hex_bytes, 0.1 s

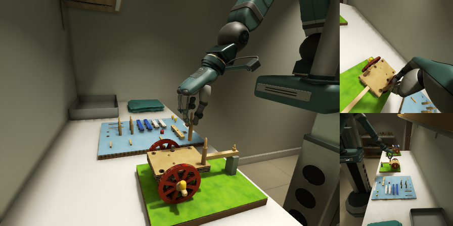R 63 149 410, 1 100 0, -91 0 -42, 0, tips 15 36 125, 16 58 126, 7 45 64. Base. Camera 326, 1 30 95, 100 -5 0

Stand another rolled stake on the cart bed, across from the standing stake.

808803818800800800FFF800800800800800800800800800800800800
